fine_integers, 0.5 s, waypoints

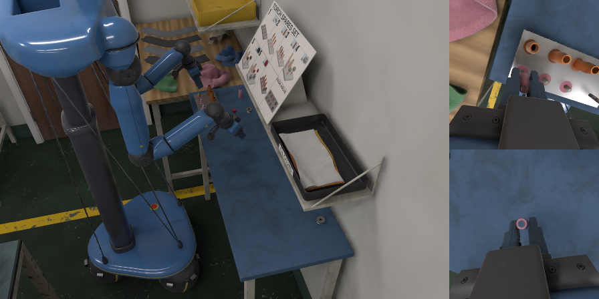R 494 -148 80, 53 17 -83, 34 -94 2, 18. L 448 284 84, 27 1 -96, 5 -100 0, 17. Base. Camera 18 -1366 1196, 23 70 -68, 94 -35 -4
49448,-14810,7957,-28873,-5074,-8758,1785,44820,28402,8434,-31054,-758,-4344,1720,0,0,0

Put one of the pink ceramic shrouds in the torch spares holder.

48608,-8511,8096,-27474,-8136,-8165,1302,44327,28459,6712,-31043,-758,-4367,1230,-3,7,-1
